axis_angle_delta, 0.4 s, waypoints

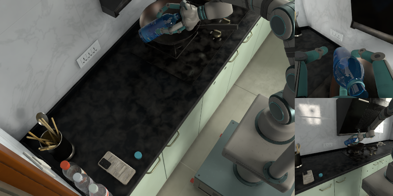R 673 -105 1058, 80 51 -33, 42 -85 -30, 90, tips 0 -64 179, 34 15 177, -56 30 179. Camera 59 656 2047, 37 -35 -86, -80 -60 -10

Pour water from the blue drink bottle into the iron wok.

position: -0.5 2.8 1.4; rotation: -0.72 -0.46 0.52 15.6; gripper: 7.5; thumb: 0.0 0.0 0.0; index: -0.7 0.0 -0.2; middle: 1.0 -0.3 -0.1
